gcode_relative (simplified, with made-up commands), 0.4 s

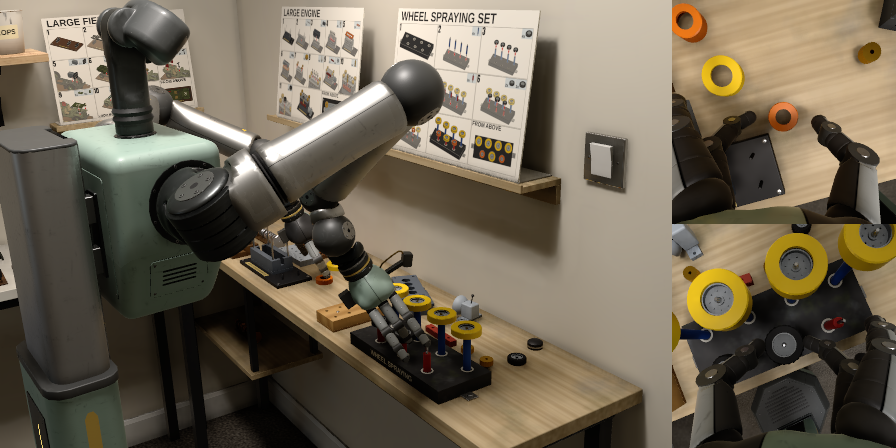R 448 -187 79, 46 -21 -86, -38 -92 2, 43, tips 0 -31 144, 23 91 138, 0 30 146, -23 91 138. L 569 273 44, 39 -15 -91, -39 -92 -1, 65, tips 0 42 145, 23 -102 129, 0 -40 147, -23 -103 129. Base. Camera -371 -1229 718, 52 80 -31, 83 -56 -5

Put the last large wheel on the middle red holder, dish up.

T1 G91 G1 X0.2 Y0.0 Z1.6 A0.0 B0.0 C0.0 S45.2
T1 M100 (thumb) 0.0 -4.1 0.6
T1 M100 (middle) 0.0 5.8 0.8
T2 G91 G1 X0.0 Y0.0 Z0.0 A0.0 B0.0 C0.0 S65.2
